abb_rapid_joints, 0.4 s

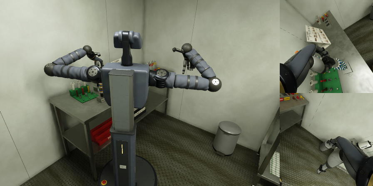R joints 114 99 -69 134 -96 107 -123, 331 -430 1179, 0 0 -100, 87 -50 0, 96, tips 15 -12 123, 21 106 124, 4 106 125, -13 107 122, -28 104 102. L joints 140 90 -116 130 94 -73 19, 408 317 1116, -1 0 -100, -92 39 1, 22, tips 16 -28 124, 24 -65 125, 6 -64 124, -10 -43 56, -22 -42 51. Torso joints 703. Base. Camera -953 -188 1613, 88 9 -46, 11 -99 2
T_ROB_R: MoveAbsJ [113.7,98.9,-69.4,133.8,-95.8,107.1,-122.7], vmax, fine, tool0;
T_ROB_R: g_MoveTo 96.0;
T_ROB_R: Set_thumb [14.9,-12.1,123.1];
T_ROB_R: Set_index [21.1,105.6,124.2];
T_ROB_R: Set_middle [4.0,106.3,125.3];
T_ROB_R: Set_ring [-12.5,106.7,121.6];
T_ROB_R: Set_little [-28.1,104.4,102.2];
T_ROB_L: MoveAbsJ [139.7,89.6,-116.3,129.7,93.7,-73.1,19.4], vmax, fine, tool0;
T_ROB_L: g_MoveTo 21.5;
T_ROB_L: Set_thumb [16.4,-28.2,124.3];
T_ROB_L: Set_index [23.6,-64.9,125.2];
T_ROB_L: Set_middle [6.1,-64.5,124.4];
T_ROB_L: Set_ring [-10.0,-42.6,55.7];
T_ROB_L: Set_little [-21.8,-42.1,50.8];
Set_torso [703.4];
Set_base [0.0,0.0,0.0];

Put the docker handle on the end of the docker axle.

T_ROB_R: MoveAbsJ [113.7,99.0,-69.5,133.9,-95.9,107.1,-122.7], vmax, fine, tool0;
T_ROB_R: Set_thumb [14.9,-12.0,123.1];
T_ROB_L: MoveAbsJ [131.8,83.3,-115.0,112.4,125.1,-75.7,-42.3], vmax, fine, tool0;
T_ROB_L: g_MoveTo 5.8;
T_ROB_L: Set_thumb [16.2,-48.3,118.1];
T_ROB_L: Set_index [22.6,-55.4,122.2];
T_ROB_L: Set_middle [6.1,-56.5,121.4];
T_ROB_L: Set_little [-21.1,-41.4,51.7];
Set_base [-0.1,0.0,0.0];
